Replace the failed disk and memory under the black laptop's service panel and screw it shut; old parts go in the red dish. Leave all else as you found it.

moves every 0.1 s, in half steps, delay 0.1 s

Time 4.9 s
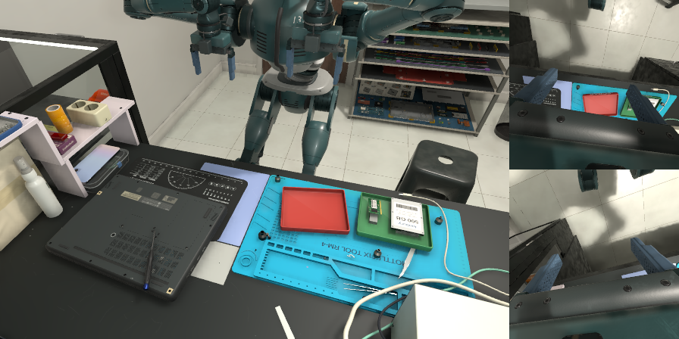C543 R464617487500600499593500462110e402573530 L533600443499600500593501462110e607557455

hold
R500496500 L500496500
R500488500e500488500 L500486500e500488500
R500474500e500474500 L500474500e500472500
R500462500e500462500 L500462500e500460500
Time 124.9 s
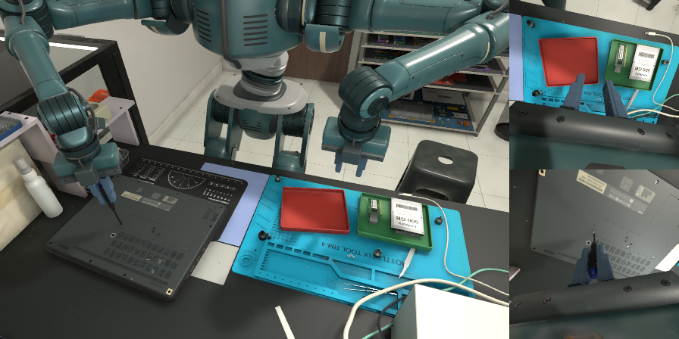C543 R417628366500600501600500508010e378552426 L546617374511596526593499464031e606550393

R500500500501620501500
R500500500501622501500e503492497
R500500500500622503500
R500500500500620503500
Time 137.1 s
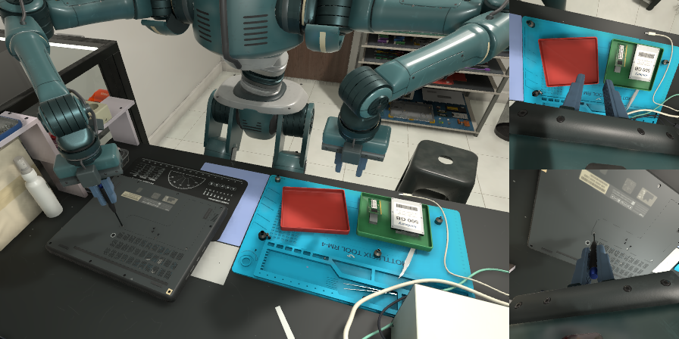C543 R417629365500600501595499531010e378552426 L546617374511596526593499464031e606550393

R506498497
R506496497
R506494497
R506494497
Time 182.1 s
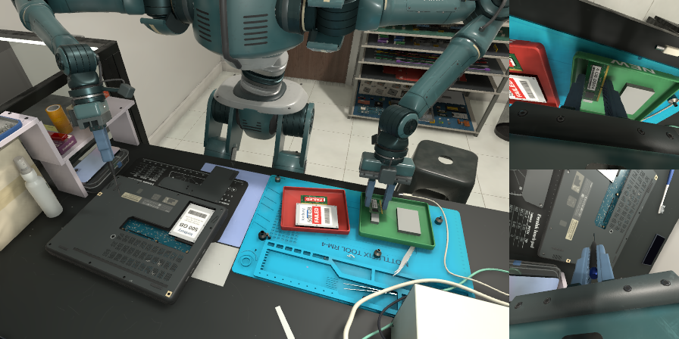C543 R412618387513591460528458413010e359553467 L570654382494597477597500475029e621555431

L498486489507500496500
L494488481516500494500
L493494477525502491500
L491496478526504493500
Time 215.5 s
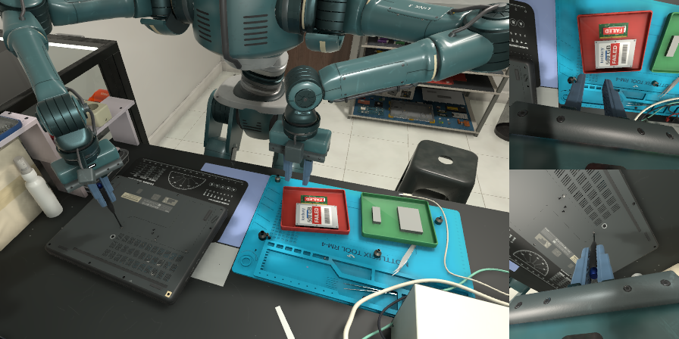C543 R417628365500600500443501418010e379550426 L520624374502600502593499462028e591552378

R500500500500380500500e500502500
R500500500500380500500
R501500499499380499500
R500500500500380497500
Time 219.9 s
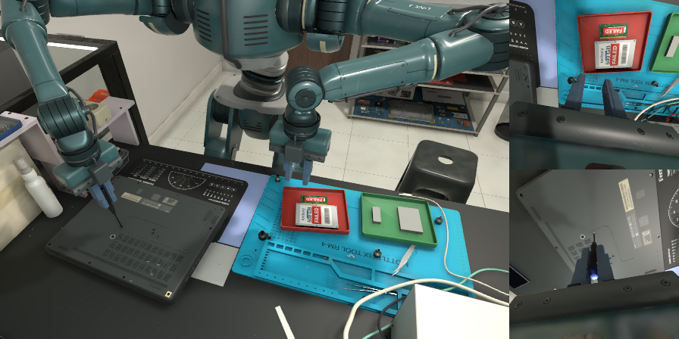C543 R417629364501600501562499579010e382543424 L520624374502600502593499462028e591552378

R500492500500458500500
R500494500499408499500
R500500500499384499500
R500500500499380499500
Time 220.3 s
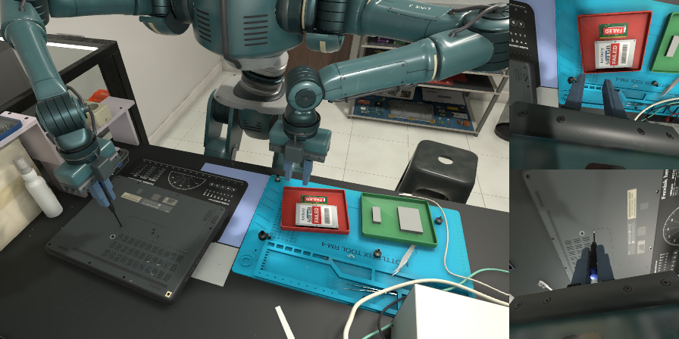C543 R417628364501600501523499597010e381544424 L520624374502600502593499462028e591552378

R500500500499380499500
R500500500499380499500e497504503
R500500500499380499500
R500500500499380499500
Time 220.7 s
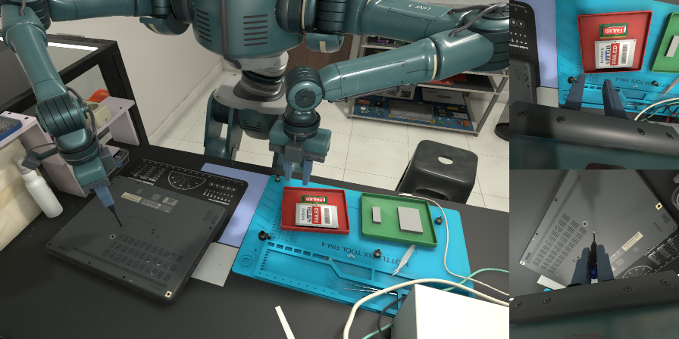C543 R417628364501600501439500580010e380546425 L520624374502600502593499462028e591552378

R500502500499380499500
R500500500499380499500
R500500500499380499500e499502501
R500500500499380499500
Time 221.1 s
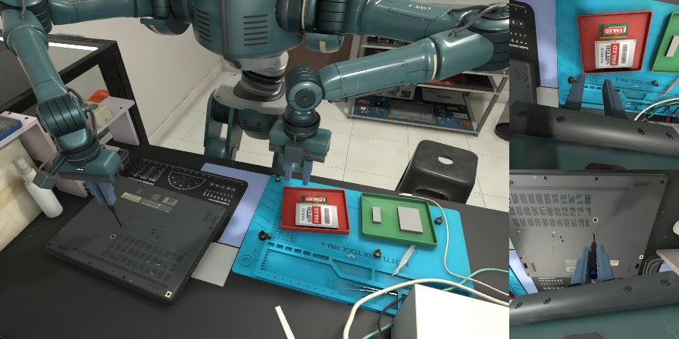C543 R417628365500600501400500503010e380549425 L520624374502600502593499462028e591552378

R500500500499380499500
R500500500500378497500
R500500500500380497500
R500500500499380499500
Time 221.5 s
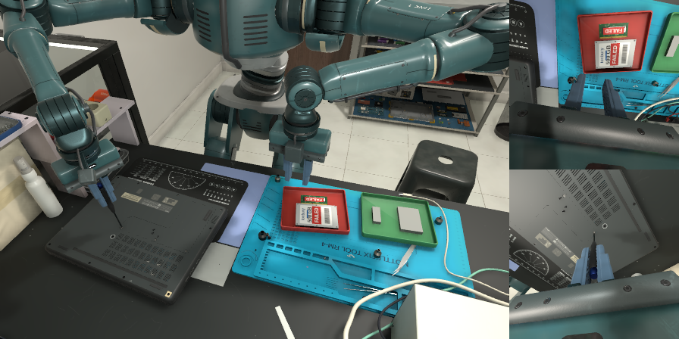C543 R417628365500600501443501418010e379551425 L520624374502600502593499462028e591552378

R500500500499380499500e499504501
R500500500499380499500
R500500500499380499500
R500500500499378499500e499504501
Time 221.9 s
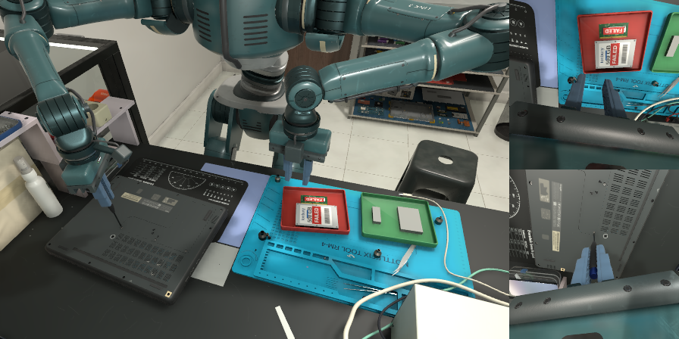C543 R417628364500600501516501401010e379551426 L520624374502600502593499462028e591552378

R500500500499380499500
R500500500499380499500
R499502501499380499500
R500500500499378499500e500500500
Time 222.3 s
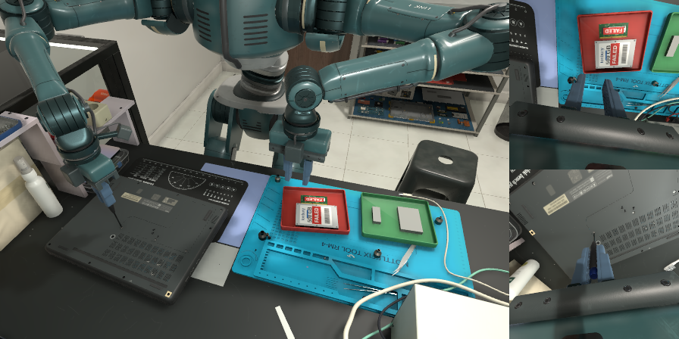C543 R417628365500600500592500461010e378553426 L520624374502600502593499462028e591552378

R500500500500380500500
R500500500500388500500
R500500500500428500500
R500500500500474500500
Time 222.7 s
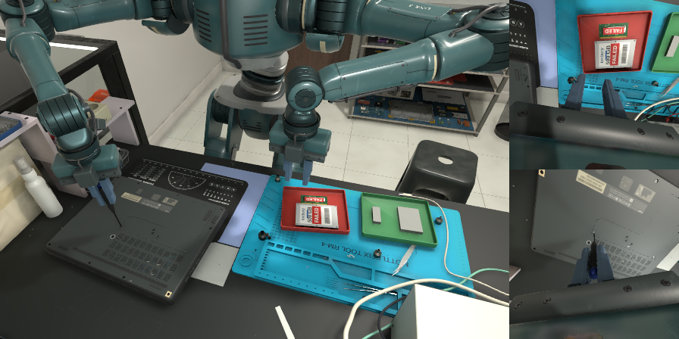C543 R417628365500600501595500530010e378553426 L520624374502600502593499462028e591552378

hold
hold
R500508500
R500514500500508500500
R500512500500550500500
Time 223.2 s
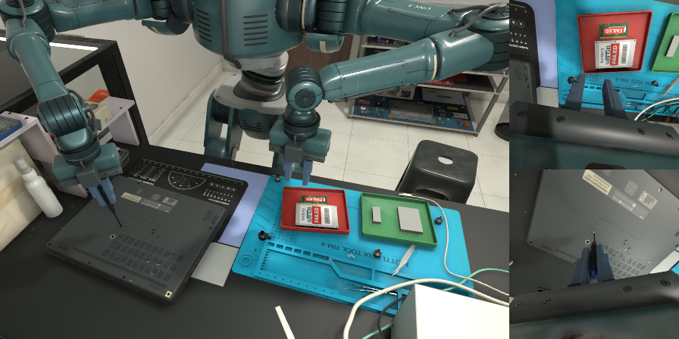C543 R417629365500600501594500534010e378554426 L520624374502600502593499462028e591552378

R500508500500594500500e501494499
R500508500500616500500
R500508500501620501500
R500508500501622501500
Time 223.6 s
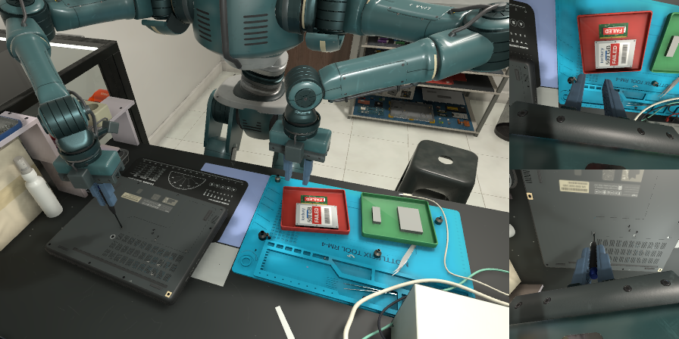C543 R417629365500600501595500469010e379553426 L520624374502600502593499462028e591552378

R500508500500624500500
R500508500500622500500
R500508500501620501500e501498499
R500508500501622501500e503494497
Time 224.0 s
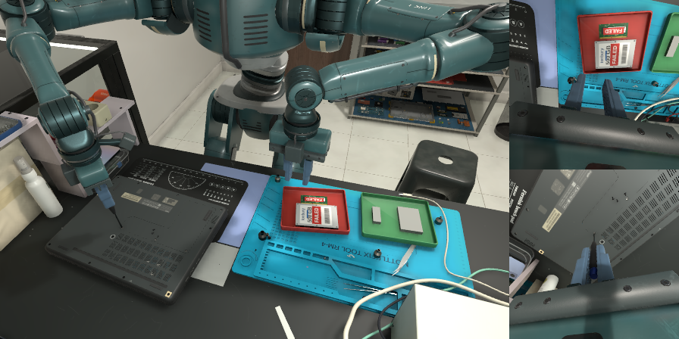C543 R417629365500600501537501407010e379553425 L520624374502600502593499462028e591552378

R500508500501622501500e503494497
R500508500500622503500
R500508500500622503500
R500508500501622501500
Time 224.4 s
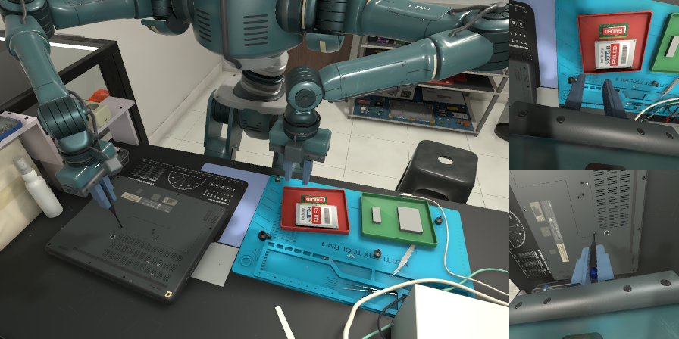C543 R417629365500600501461501408010e379551425 L520624374502600502593499462028e591552378

R500508500500624500500
R500508500501624501500e503494497
R500508500501622501500e504490496
R500508500501622501500
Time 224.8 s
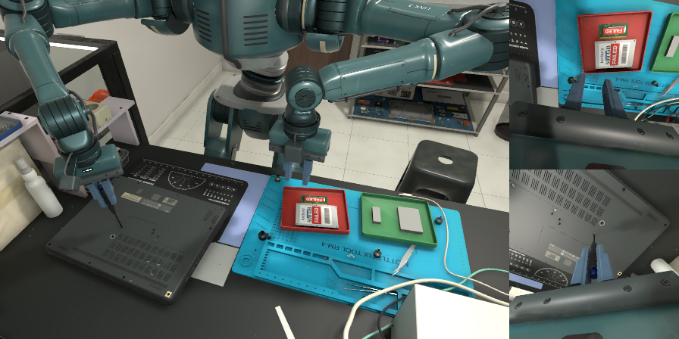C543 R417629364500600501401500483010e380550425 L520624374502600502593499462028e591551378

R500508500500622503500
R500508500500622503500
R500508500501622501500
R500508500500622500500
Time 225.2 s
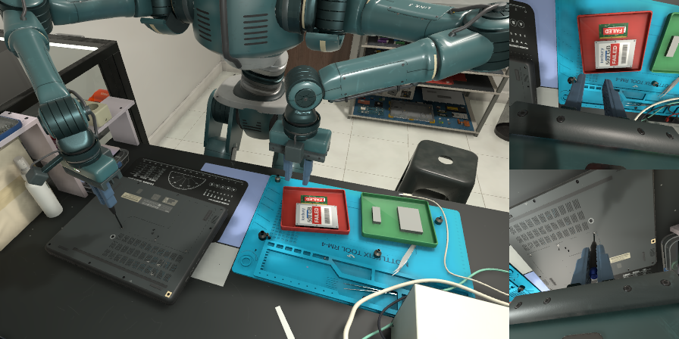C543 R417629364500600501424499565010e380549424 L520624374502600502593499462028e591552378

R500508500501622501500e503490500
R500508500501622501500e504486499
R500508500501622501500
R500508500501622501500
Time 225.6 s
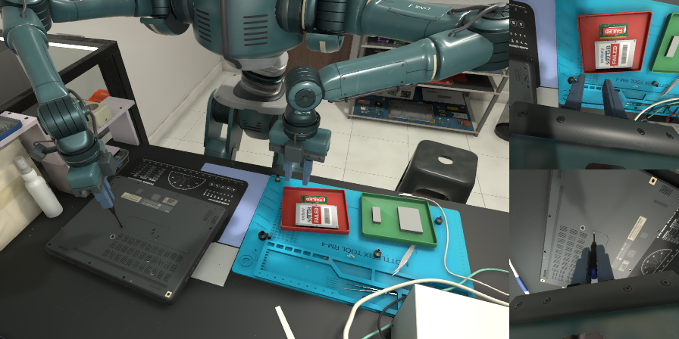C543 R417629364500600501492499600010e381547424 L520624374502600502593499462028e591552378

R500506500501614501500
R500500500500574500500
R500494500500522500500
R500492500499458499500
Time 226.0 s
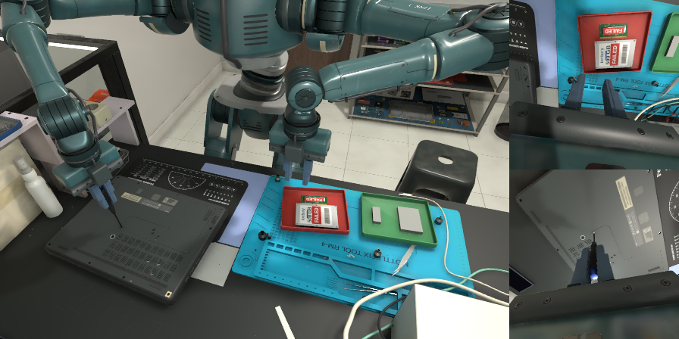C543 R417629364500600501561499579010e381545424 L520624374502600502593499462028e591552378

R500494500499408499500
R500498500499384499500
R500500500499380499500e497504503
R500500500499380499500
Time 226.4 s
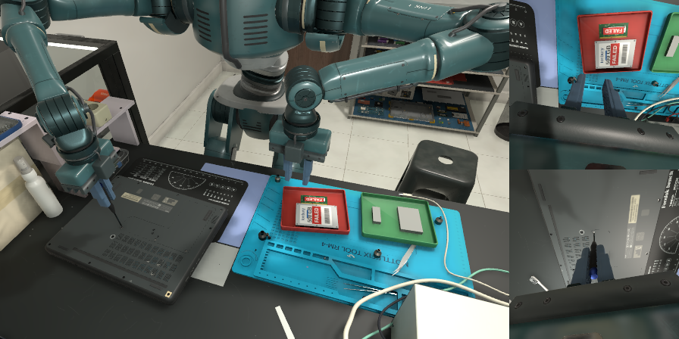C543 R417628364501600501501499600010e380546425 L520624374502600502593499462028e591552378

R500500500499380499500
R500500500499378499500
R500500500499380499500
R500500500499380499500
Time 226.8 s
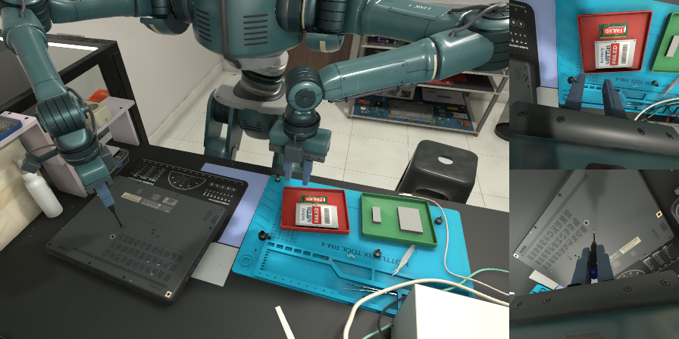C543 R417628364501600501431500572010e380548425 L520624374502600502593499462028e591552378

R500500500499380499500e500500500
R500502500499378499500
R500500500499378499500
R500500500499380499500
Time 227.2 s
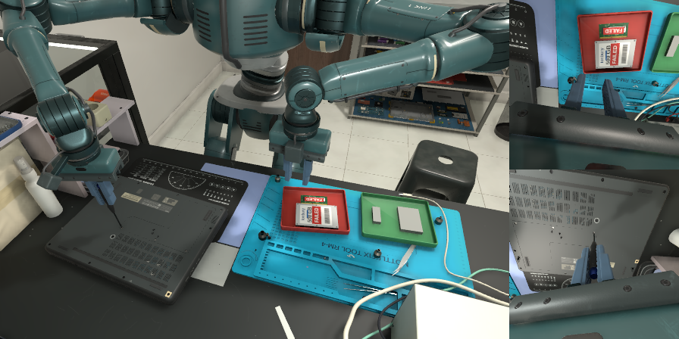C543 R417628364500600501402500481010e379550425 L520624374502600502593499462028e591552378

R500500500499380499500
R500500500500380497500
R500500500500378497500e500502500
R500500500499380499500
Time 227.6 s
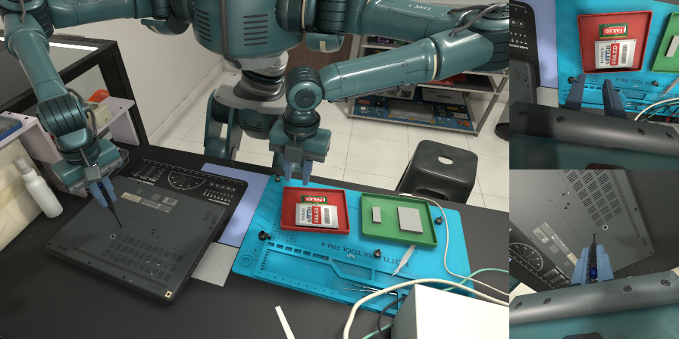C543 R417628364500600501443501418010e379551426 L520624374502600502593499462028e591552378

R500500500499380499500
R500500500499380499500
R500500500499380499500
R500500500499380499500e500500500
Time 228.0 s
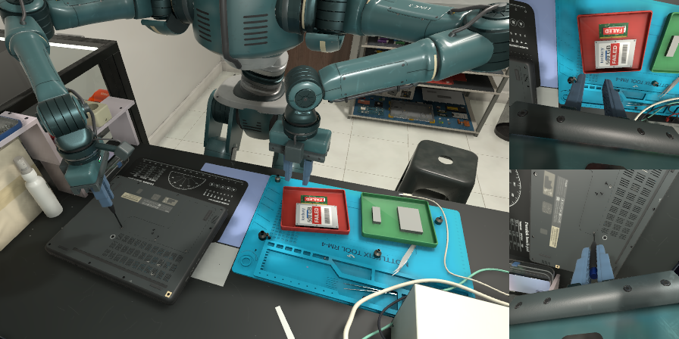C543 R417628364500600500539500408010e378553426 L520624374502600502593499462028e591552378

R500500500499380499500
R500500500499380499500
R499500501499380499500
R500500500499378499500
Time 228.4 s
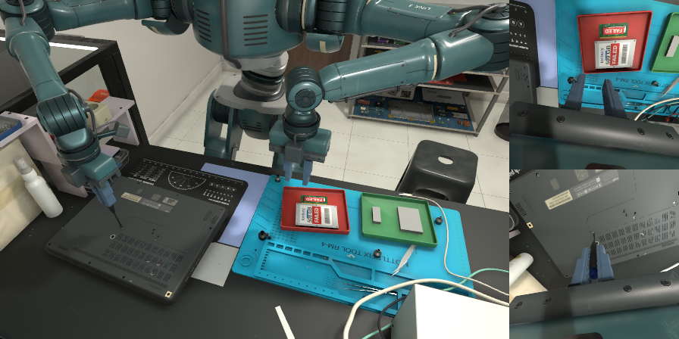C543 R417628364501600500596500471010e378554426 L520624374502600502593499462028e591552378

R500500500500388500500e501500499
R500500500500428500500
hold
R500500500500496500500
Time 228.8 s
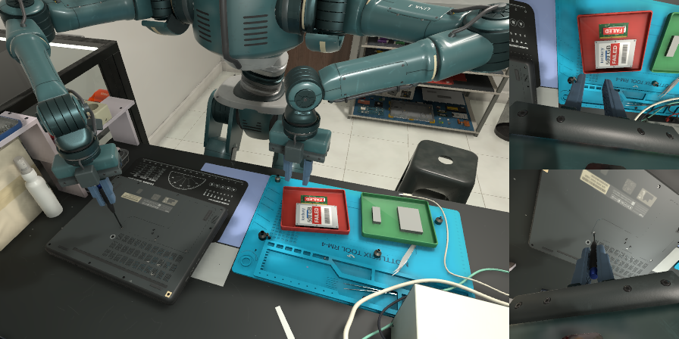C543 R417628365500600501594499535010e378554426 L520624374502600502593499462028e591552378

hold
R500502500
R500508500
R500514500500508500500
R500512500500548500500
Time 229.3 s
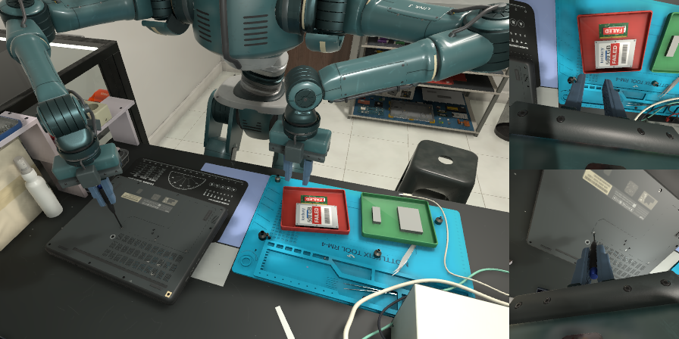C543 R417629365500600501594499535010e378554426 L520624374502600502593499462028e591552378

R500508500501594501500
R500508500501618501500
R500508500501622501500e501496499
R500508500500620500500e500496500
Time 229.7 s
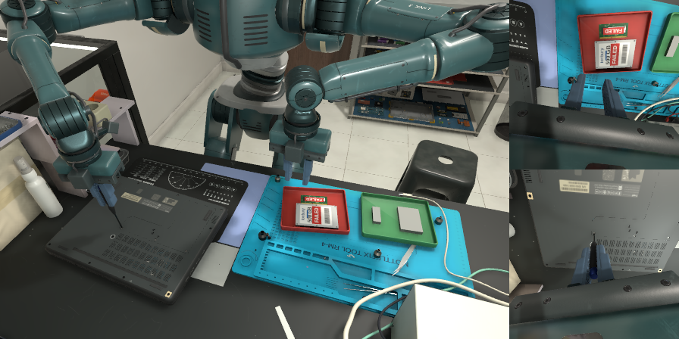C543 R417629364500600501598500480010e378555426 L520624374502600502593499462028e591552378

R500508500500624500500e500496500
R500508500501624501500
R500508500501622501500
R500508500501622501500
